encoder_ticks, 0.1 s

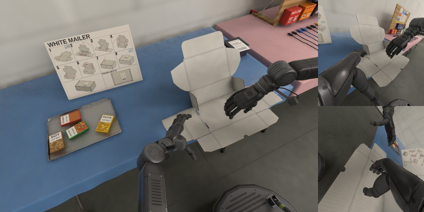R joints 73 29 -90 98 77 -46 -19, 431 15 825, 11 -1 -99, 9 100 0, 59, tips 15 10 124, 21 84 125, 4 84 125, -12 85 122, -28 87 109. L joints 12 66 -26 99 127 -44 -23, 399 256 854, -18 -73 -66, -92 36 -14, 96, tips 15 36 106, 21 -129 107, 4 -130 109, -12 -131 105, -30 -124 85. Torso joints 284. Base. Camera 133 474 1454, 60 -20 -77, -39 -92 -6
2873,2384,1027,3168,2924,1523,1826,59,15,10,124,21,84,125,4,84,125,-12,85,122,-28,87,109,2180,2798,1751,3172,3489,1546,1787,96,15,36,106,21,-129,107,4,-130,109,-12,-131,105,-30,-124,85,284,0,0,2048

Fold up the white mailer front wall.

2870,2385,1029,3157,2938,1526,1808,60,15,9,124,21,84,125,4,84,125,-12,85,122,-28,87,109,2197,2791,1739,3167,3475,1545,1801,96,15,36,106,21,-129,107,4,-130,108,-12,-131,104,-31,-125,84,284,-12,6,2046
